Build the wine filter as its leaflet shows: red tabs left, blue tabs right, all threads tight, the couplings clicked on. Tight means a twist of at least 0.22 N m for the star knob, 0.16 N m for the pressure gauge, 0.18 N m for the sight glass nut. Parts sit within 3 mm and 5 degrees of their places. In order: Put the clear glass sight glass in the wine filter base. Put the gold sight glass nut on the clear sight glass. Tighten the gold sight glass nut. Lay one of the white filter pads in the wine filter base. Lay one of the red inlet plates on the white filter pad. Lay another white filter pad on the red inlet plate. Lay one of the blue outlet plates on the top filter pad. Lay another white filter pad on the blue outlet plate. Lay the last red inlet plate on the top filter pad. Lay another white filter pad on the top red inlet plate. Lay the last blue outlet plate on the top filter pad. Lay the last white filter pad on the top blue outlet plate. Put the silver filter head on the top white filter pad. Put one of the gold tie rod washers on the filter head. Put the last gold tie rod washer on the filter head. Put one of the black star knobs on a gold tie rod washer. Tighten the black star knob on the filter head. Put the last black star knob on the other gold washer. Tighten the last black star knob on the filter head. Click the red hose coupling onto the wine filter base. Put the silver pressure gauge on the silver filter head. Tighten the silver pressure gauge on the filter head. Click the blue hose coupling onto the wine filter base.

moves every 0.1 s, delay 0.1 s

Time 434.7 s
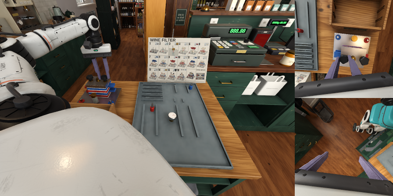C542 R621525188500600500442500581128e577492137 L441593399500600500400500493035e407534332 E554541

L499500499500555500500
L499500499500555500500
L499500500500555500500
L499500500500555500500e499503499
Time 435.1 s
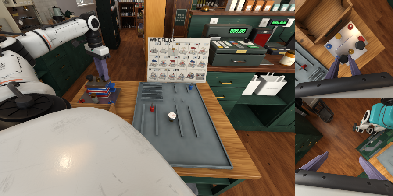C542 R621525188500600500442500581128e577492137 L441593399500600500428500569035e407534332 E554541

L499500500500555500500
L499500500500555500500
L499500500500555500500
L499500500500555500500
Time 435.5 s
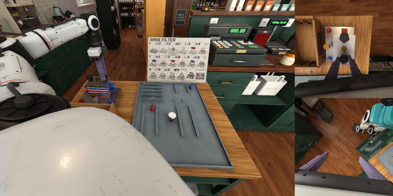C542 R621524188500600500442500581128e577492137 L441592399500600500502500600035e407534332 E554541

L499500500500555500500
L499500500500555500500
L499500500500555500500
L499500500500555500500e500502501
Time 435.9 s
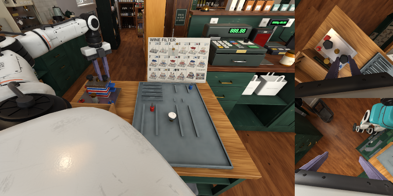C541 R621524188500600500442500581128e577492137 L441592399500600500575500566035e407533332 E554541

L499500500500555500500
L499500500500555500500
L499500500500552500510
L499500500500533500500
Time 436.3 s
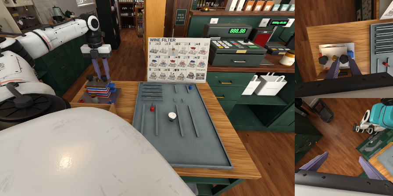C541 R621525188500600500442500581128e577492137 L441593399500600500600500490035e407534332 E554541

hold
hold
L500500500
L501500500500500500500
